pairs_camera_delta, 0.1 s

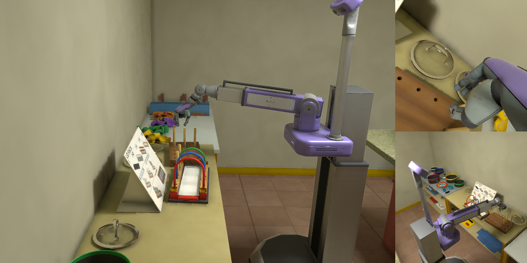R -94 -45 2212, -2 96 29, -100 -1 -3, 23, tips 15 29 121, 24 67 123, 6 67 123, -8 31 78, -18 33 70. Base. Camera 1659, 2 -96 -29

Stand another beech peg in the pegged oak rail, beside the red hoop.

position x=+1 y=+0 z=-2 grip=+1 thumb thumb_x=+0 thumb_y=+0 thumb_z=+0 index index_x=+0 index_y=+0 index_z=+0 middle middle_x=+0 middle_y=+0 middle_z=+0 ring ring_x=+0 ring_y=+0 ring_z=+0 little little_x=+0 little_y=+0 little_z=+0 | base forward=+2 left=-4 turn_left=+0.0
